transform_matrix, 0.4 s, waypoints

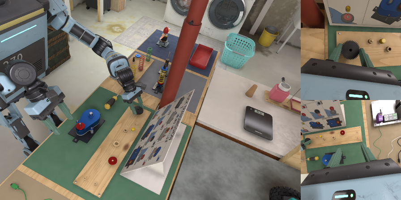R 489 -215 288, 50 4 -86, 8 -100 0, 60. L 610 189 39, 53 -12 -84, -22 -98 0, 54. Base. Camera 841 -521 884, -17 68 -71, 91 39 16
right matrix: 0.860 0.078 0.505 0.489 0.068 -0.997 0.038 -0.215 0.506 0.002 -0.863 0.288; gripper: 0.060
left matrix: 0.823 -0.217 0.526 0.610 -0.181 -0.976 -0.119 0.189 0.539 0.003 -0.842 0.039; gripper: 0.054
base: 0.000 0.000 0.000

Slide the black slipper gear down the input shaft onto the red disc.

right matrix: 0.859 0.078 0.506 0.489 0.068 -0.997 0.038 -0.215 0.507 0.002 -0.862 0.289
left matrix: 0.817 -0.264 0.512 0.574 -0.222 -0.965 -0.142 0.135 0.532 0.002 -0.847 0.078; gripper: 0.044
base: 0.000 0.000 -0.001
